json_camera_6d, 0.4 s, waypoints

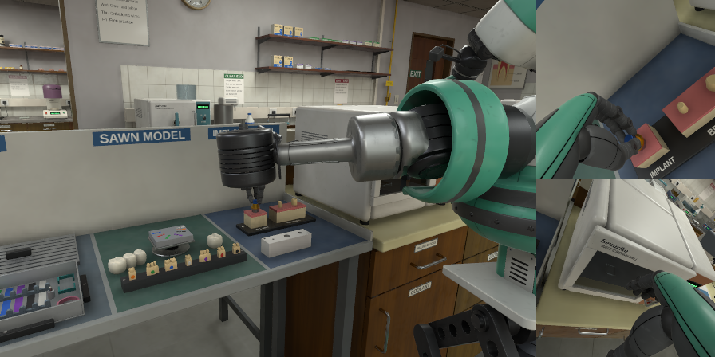R 454 -144 925, -2 97 24, -14 -24 96, 96, tips 15 -12 123, 21 106 124, 4 106 125, -13 107 122, -28 104 102. L -37 63 1045, -1 97 23, 43 21 -88, 3, tips 22 -38 123, 24 -57 125, 5 -56 125, -10 -40 62, -21 -40 56. Base. Camera 411, 2 -97 -24
{"right": {"position": [0.454, -0.144, 0.925], "rotation": [-0.990, 0.017, -0.140, -0.140, -0.243, 0.960], "gripper": 0.096, "thumb": [0.015, -0.012, 0.123], "index": [0.021, 0.106, 0.124], "middle": [0.004, 0.106, 0.125], "ring": [-0.013, 0.107, 0.122], "little": [-0.028, 0.104, 0.102]}, "left": {"position": [-0.037, 0.063, 1.045], "rotation": [0.903, -0.085, 0.422, 0.430, 0.211, -0.878], "gripper": 0.003, "thumb": [0.022, -0.038, 0.123], "index": [0.024, -0.057, 0.125], "middle": [0.005, -0.056, 0.125], "ring": [-0.010, -0.040, 0.062], "little": [-0.021, -0.040, 0.056]}, "base": [0.000, 0.000, 0.000]}

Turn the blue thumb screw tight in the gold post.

{"right": {"position": [0.455, -0.144, 0.925], "rotation": [-0.990, 0.017, -0.140, -0.140, -0.243, 0.960], "gripper": 0.096, "thumb": [0.015, -0.012, 0.123], "index": [0.021, 0.106, 0.124], "middle": [0.004, 0.106, 0.125], "ring": [-0.013, 0.107, 0.122], "little": [-0.028, 0.104, 0.102]}, "left": {"position": [-0.036, 0.061, 1.046], "rotation": [0.952, 0.084, -0.294, -0.306, 0.225, -0.925], "gripper": 0.000, "thumb": [0.013, -0.057, 0.116], "index": [0.021, -0.044, 0.120], "middle": [0.006, -0.048, 0.121], "ring": [-0.010, -0.040, 0.058], "little": [-0.021, -0.040, 0.053]}, "base": [0.000, 0.000, 0.000]}
